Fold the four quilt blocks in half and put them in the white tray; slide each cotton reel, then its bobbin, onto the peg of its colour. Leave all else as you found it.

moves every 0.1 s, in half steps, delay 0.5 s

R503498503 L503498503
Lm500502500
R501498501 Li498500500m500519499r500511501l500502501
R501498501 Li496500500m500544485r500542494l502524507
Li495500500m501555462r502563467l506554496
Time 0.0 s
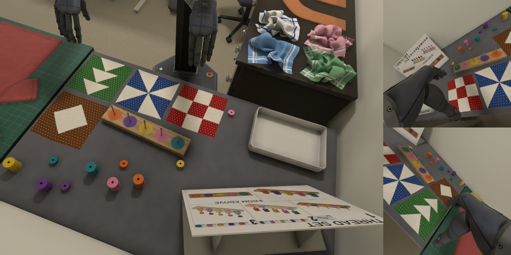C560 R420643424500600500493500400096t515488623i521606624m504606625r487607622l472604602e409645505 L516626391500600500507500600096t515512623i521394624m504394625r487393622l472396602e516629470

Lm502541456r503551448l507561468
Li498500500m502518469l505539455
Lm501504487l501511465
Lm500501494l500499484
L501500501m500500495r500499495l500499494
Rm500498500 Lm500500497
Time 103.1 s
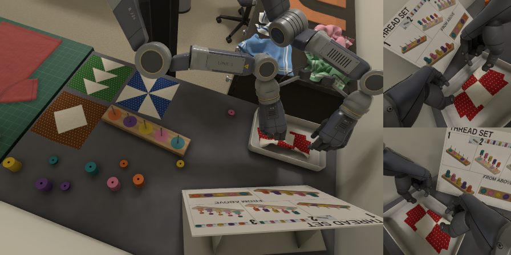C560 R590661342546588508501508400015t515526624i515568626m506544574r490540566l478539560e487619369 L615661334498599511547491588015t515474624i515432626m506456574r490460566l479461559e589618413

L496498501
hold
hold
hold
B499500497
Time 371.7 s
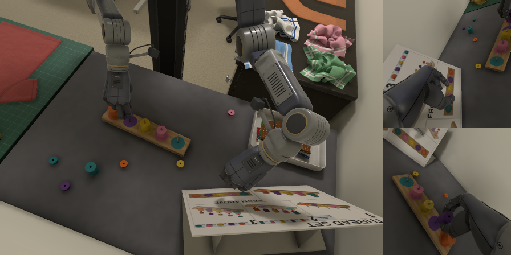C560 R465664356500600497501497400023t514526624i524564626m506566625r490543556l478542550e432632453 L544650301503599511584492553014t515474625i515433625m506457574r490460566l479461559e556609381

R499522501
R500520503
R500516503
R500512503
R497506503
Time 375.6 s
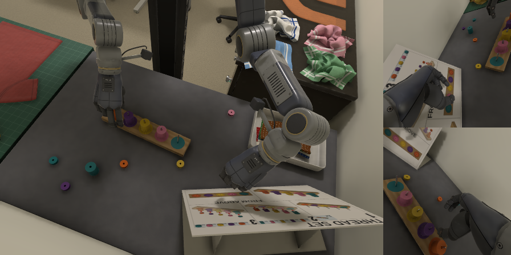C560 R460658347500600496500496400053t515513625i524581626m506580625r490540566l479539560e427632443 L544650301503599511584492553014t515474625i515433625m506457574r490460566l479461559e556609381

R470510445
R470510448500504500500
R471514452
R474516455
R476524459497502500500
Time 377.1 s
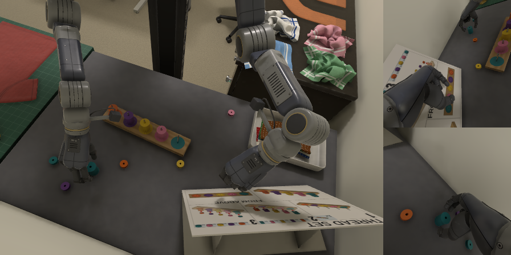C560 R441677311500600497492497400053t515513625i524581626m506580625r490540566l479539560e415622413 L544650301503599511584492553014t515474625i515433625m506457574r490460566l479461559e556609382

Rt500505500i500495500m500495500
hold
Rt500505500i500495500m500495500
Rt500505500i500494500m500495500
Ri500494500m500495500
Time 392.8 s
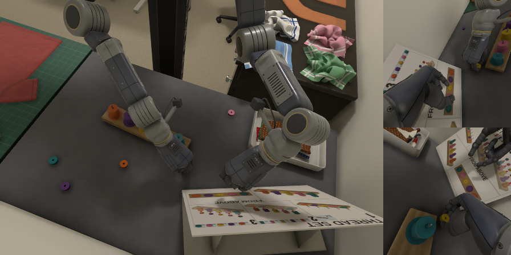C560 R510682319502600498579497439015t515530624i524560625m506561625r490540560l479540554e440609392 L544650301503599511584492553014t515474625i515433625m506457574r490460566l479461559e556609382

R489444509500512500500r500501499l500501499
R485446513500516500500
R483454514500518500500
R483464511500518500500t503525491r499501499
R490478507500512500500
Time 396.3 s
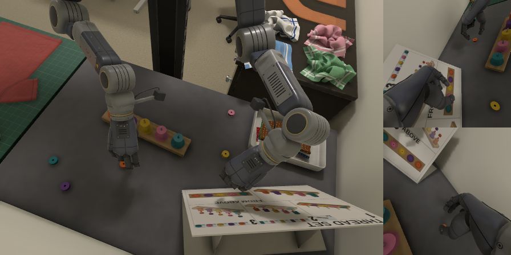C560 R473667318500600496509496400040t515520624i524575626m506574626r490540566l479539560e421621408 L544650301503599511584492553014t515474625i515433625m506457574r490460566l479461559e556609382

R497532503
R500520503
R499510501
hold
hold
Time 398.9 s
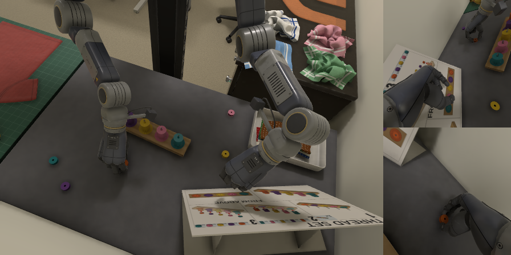C560 R464683317500600497494497400018t515526625i524559625m507560625r490540565l479539559e422623411 L544650301503599511584492553014t515474625i515433625m506457574r490460566l479461559e556609382

hold
Rr500501498l500501499
hold
hold
R499500501
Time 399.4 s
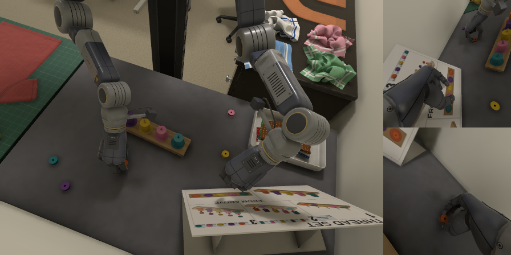C560 R464683317500600497494497400018t515527625i524559626m506560626r490540560l479539554e422623411 L544650301503599511584492553014t515474625i515433625m506457574r490460566l479461559e556609381

R499496501r500501499l500501499
R499494501
R497490503
R499488504
R500488503
R499492501
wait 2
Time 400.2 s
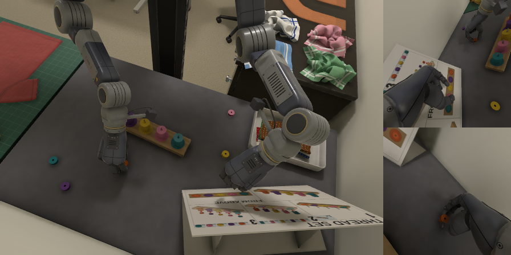C560 R464682317500600497494497400017t515527625i524560626m506560626r490541558l478541552e422623411 L544650301503599511584492553014t515474625i515433625m506457574r490460566l479461559e556609382

hold
R500486503t499510497i499495498r500501500
R499472504
R499462504
R499458507
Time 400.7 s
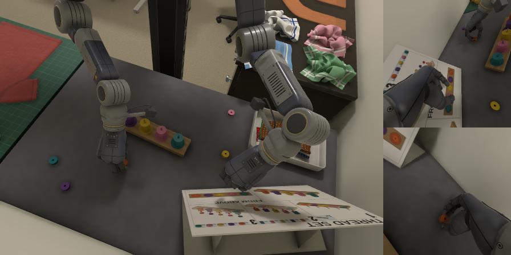C560 R464680317500600497494497400017t515527625i524560626m506560626r490542557l478541552e422623411 L544650301503599511584492553014t515474625i515433625m506457574r490460566l479461559e556609382

R494454514e487500504
R490456527e486504514
R487462535t502511498i499497499
R488466541500498500500
R488472541
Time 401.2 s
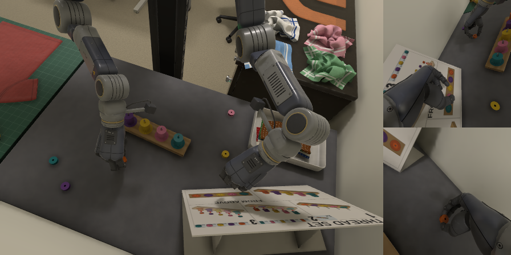C560 R464673317500600497494497400017t513527625i524559625m506560626r490542557l478541552e421623412 L544650301503599511584492553014t515474625i515433625m506457574r490460566l479461559e556609382

R488476541500498500500
R486480543500496500500
R485482544500496500500
R483484548501496501500
R485486550501496501500
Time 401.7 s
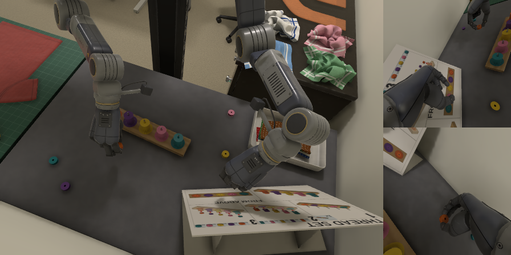C560 R461664325500600496495496400017t514527625i524559625m506560626r490542557l478541552e419625418 L544650301503599511584492553014t515474625i515433625m506457574r490460566l479461559e556609382

R485492550500496500500
R485496550
R485498550500498500500
R483500548
R483504548
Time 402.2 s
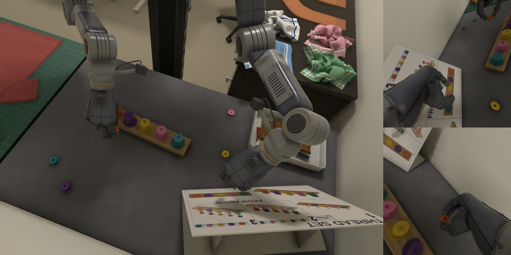C560 R458659337500600497498497400017t514528625i523560625m506560626r490542557l478541552e420630430 L544650301503599511584492553014t515474625i515433625m506457574r490460566l479461559e556609382

R483506548
R483508548500498500500
R485510544
R489512537
R493512524501500501500e530490527
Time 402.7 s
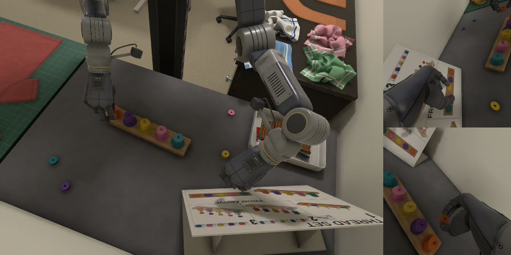C560 R453658351500600496500496400017t514528625i523560625m506560626r490542557l478541552e431632450 L544650301503599511584492553014t515474625i515433625m506457574r490460566l479461559e556609381

R496506513e516496510
hold
hold
hold
hold
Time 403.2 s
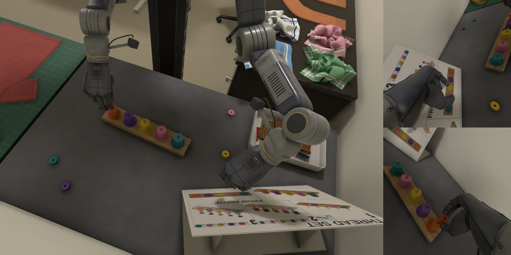C560 R450661361500600496501496400017t514528625i523560625m506560626r490542557l478541552e441630463 L544650301503599511584492553014t515474625i515433625m506457574r490460566l479461559e556609381

hold
R500500500
hold
Rt500510498i499495499
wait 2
R500502503
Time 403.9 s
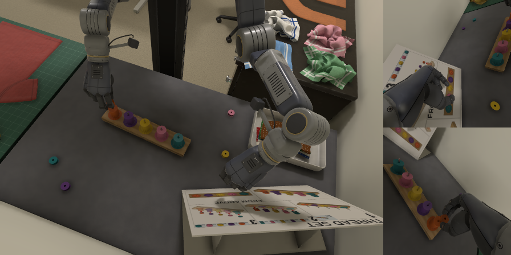C560 R450661361500600497501497400017t514528625i523560625m506560626r490542557l478541552e443630465 L544650301503599511584492553014t515474625i515433625m506457574r490460566l479461559e556609381

R500504503
R500504503
R499504501
R499506501
R497506503
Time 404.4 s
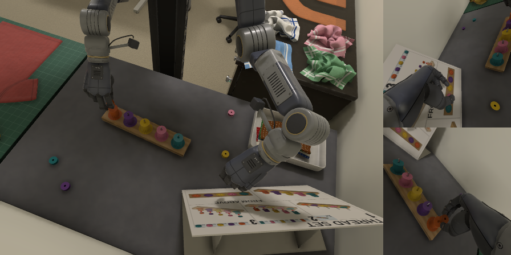C560 R450661361500600497501497400017t514527625i523559626m506560626r490542557l478541552e443630464 L544650301503599511584492553014t515474625i515433625m506457574r490460566l479461559e556609381

R499506504
R500504503
R500504503
R499504501
hold
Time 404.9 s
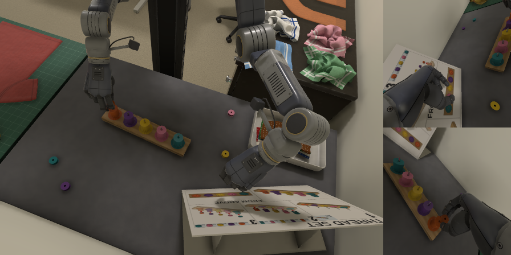C560 R450663361500600497501497400017t513527625i523559626m506560626r490542557l478541552e443630465 L544650301503599511584492553014t515474625i515433625m506457574r490460566l479461559e556609381

hold
hold
R500504503
R500510503
R499512501
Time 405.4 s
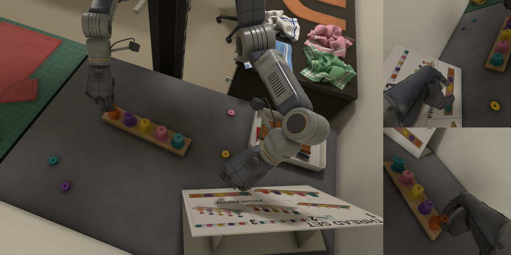C560 R450664361500600497501497400017t513527625i523559626m506560626r490542557l478541552e444629465 L544650301503599511584492553014t515474625i515433625m506457574r490460566l479461559e556609381

R499512501
hold
hold
hold
Rt501505499i500498499m500497499
Rt500499500i500499500m500499500
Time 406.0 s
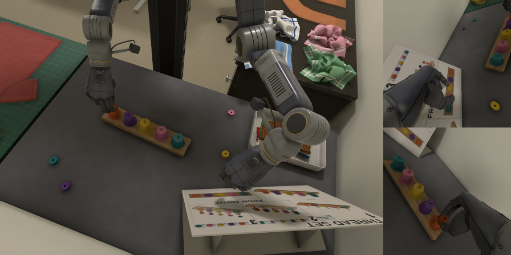C560 R450666361500600497501497400017t513527625i523559626m506560626r490542557l478541552e444629466 L544650301503599511584492553014t515474625i515433625m506457574r490460566l479461559e556609381

Rt500498500i500502500m500502500
Rt500498500i500503500m500503500
Rt500497500i500504500m500504500
Rt501494500i500509500m500509500r500500502l500500502
Rt501493499i500512500m500512499r500500503l501498503
Rt501496499r500500504l500499503
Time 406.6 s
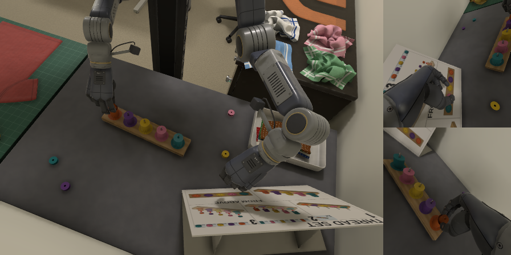C560 R450667361500600497501497400018t514526625i524559625m506560626r490542557l478541552e444629466 L544650301503599511584492553014t515474625i515433625m506457574r490460566l479461559e556609381

Rr500498506l501498503
Rt501501500m500501500r500498504l501498503
Rr500498503l501499503
Rr500500502
hold
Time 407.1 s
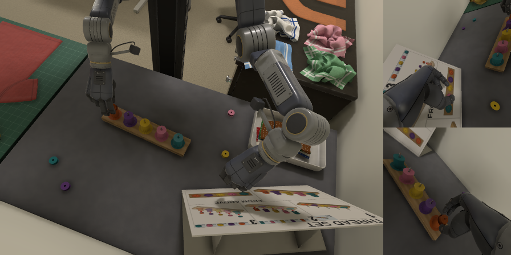C560 R450667361500600497501497400034t514520625i524569626m506570626r490542559l478541554e444629466 L544650301503599511584492553014t515474625i515433625m506457574r490460566l479461559e556609381

Rl500500501
hold
R497492503
R497476503
R493466496
R483466483500502500500
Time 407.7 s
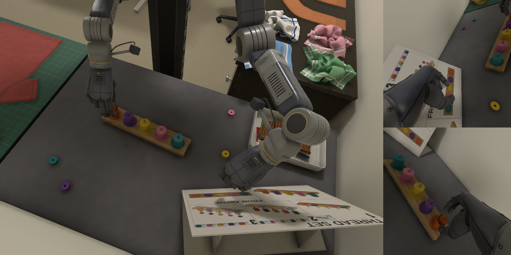C560 R450667361500600497501497400040t515519624i524574626m506574625r490540566l479539559e444629466 L544650301503599511584492553014t515474625i515433625m506457574r490460566l479461559e556609381

R469474469499504499500
R457486458499504499500
R453496454500504500500
R454500455500506500500
R454504455500506500500
R454506455500504500500
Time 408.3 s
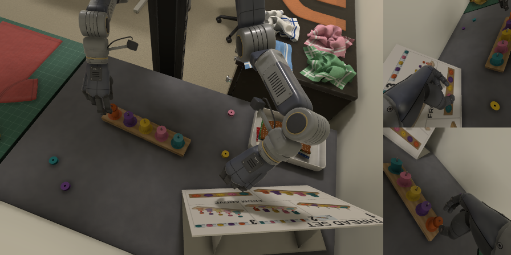C560 R448660358500600496500496400040t515519624i524574626m506574625r490541566l479539559e440631460 L544650301503599511584492553014t515474625i515433625m506457574r490460566l479461559e556609381

R454508455500504500500
R454510455499506499500
R454512455499506499500
R456512456499506501500
R457514458499504501500
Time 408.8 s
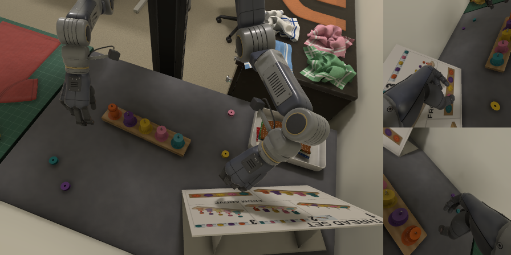C560 R437660347500600497496497400040t515519624i524574626m506574625r490541566l479539559e430633449 L544650301503599511584492553014t515474625i515433625m506457574r490460566l479461559e556609381

R459516459500504500500
R460516461499504499500e466486463
R463518463497504500500
R463524466
R464532465500502500500
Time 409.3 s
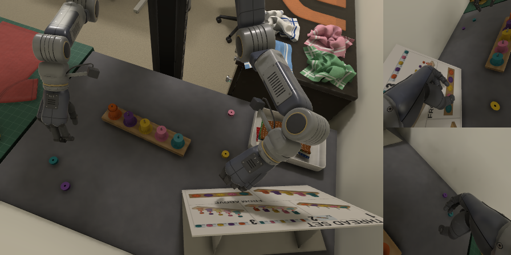C560 R424664333500600497491497400040t515519624i524574626m506574625r490541566l479539559e419630436 L544650301503599511584492553014t515474625i515433625m506457574r490460566l479461559e556609382

R469540469
R479548479
R489548492
R496538499
R500524503
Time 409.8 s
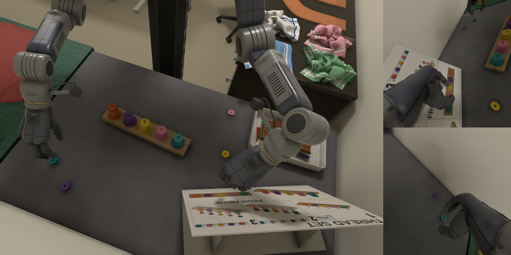C560 R414669323500600496488496401040t515519624i524574626m506574625r490541566l479539559e413628429 L544650301503599511584492553014t515474625i515433625m506457574r490460566l479461559e556609382

R500514503
hold
R500502503
hold
hold
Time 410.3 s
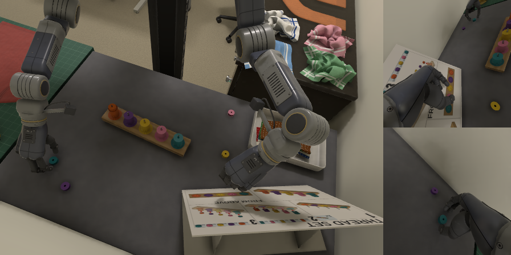C560 R409681317500600497487497401040t515519624i524574626m506574625r490541566l479539559e411626424 L543650301503599511584492553014t515474625i515433625m506457574r490460566l479461559e556609382

Rt500505500i500495500m500495500
hold
Rt500505500i500494500m500495500
R499502501t500506500i500494500m500495500
Rt500506500i500494500m500495500
Rt500506500i500494500m500495500
Rt500507499i500494500m500495500
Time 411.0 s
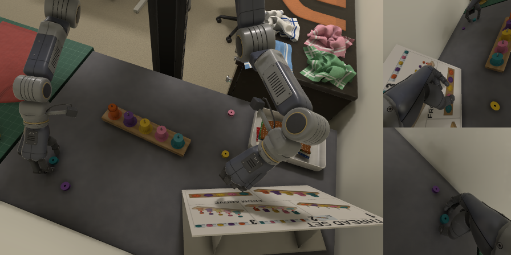C560 R409683318500600497487497401039t515519624i524573626m506573625r490541566l479539559e411626423 L544650301503599511584492553014t515474625i515433625m506457574r490460566l479461559e556609382

Rt500508499i500494500m500495500
Rt500508499i500494500m500495500
Rt500502500i500494500m500495500
Rt500504499i500498499m500499499
Rt501509498i499497498m500498498r500500498l500501499
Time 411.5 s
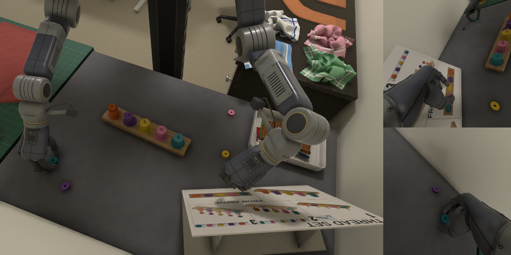C560 R409683318500600497487497401025t515523625i524562626m506564625r490541566l479539559e411625423 L544650301503599511584492553014t515474625i515433625m506457574r490460566l479461559e556609381

Rt501510498r500500497l501500497
Rt501511498i499496499m500497499
Rr500500497l501500497
Rr500500497
Rm500496499l500500498
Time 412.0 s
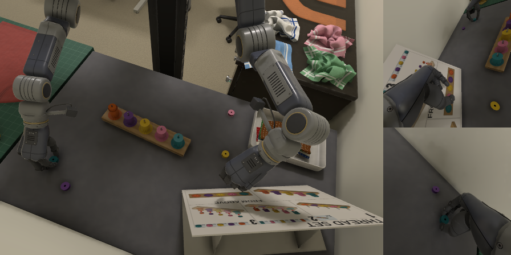C560 R409683317500600497487497401018t515525625i524557626m506560626r490541566l479539559e411625423 L544650301503599511584492553014t515474625i515433625m506457574r490460566l479461559e556609381

Rr500500497l500501498
hold
hold
Rr499501498l500501499
hold
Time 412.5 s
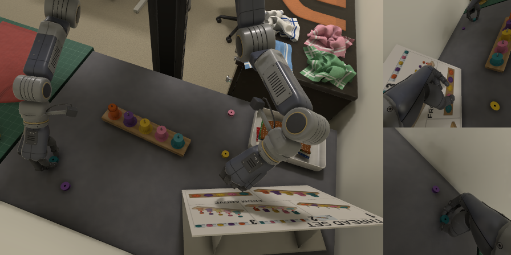C560 R409683318500600497487497401018t515526625i524558626m506560625r490540562l479539555e411625423 L544650301503599511584492553014t515474625i515433625m506457574r490460566l479461559e556609382

R500500503
R500496503
R499494501
R499490501
R500488503
R500486503
R500478503
R501466501
